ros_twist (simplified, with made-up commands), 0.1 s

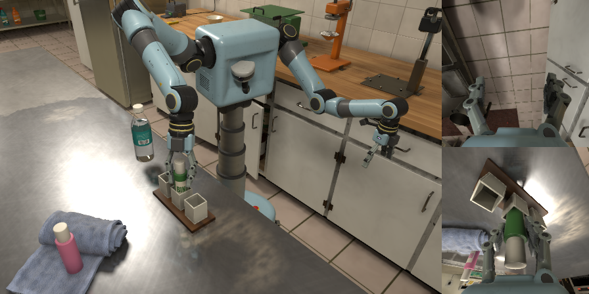R 495 -513 1044, 19 -17 -97, 64 77 -1, 38. L 614 241 896, -2 0 -100, 0 100 0, 104. Camera 1167 -807 1642, -70 45 -55, 53 85 1

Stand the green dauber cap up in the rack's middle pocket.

right_twist: {linear: {x: 0.004, y: 0.005, z: -0.042}, angular: {x: 0.00, y: 0.00, z: 0.00}}
right_gripper: {position: 0.026}
left_twist: {linear: {x: -0.002, y: 0.002, z: 0.000}, angular: {x: 0.00, y: 0.00, z: 0.00}}
left_gripper: {position: 0.104}
